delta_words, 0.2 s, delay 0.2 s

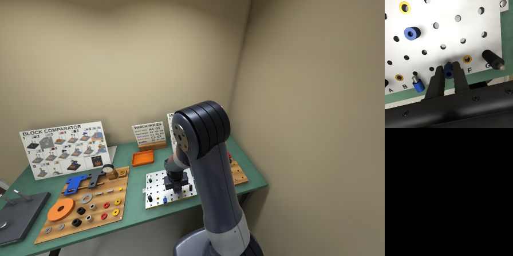R -77 683 336, 0 100 0, 97 0 26, 17. Base. Camera 706, 0 61 79, 100 0 0

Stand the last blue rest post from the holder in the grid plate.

R down 9 tipaway 0 close 17 B500500500
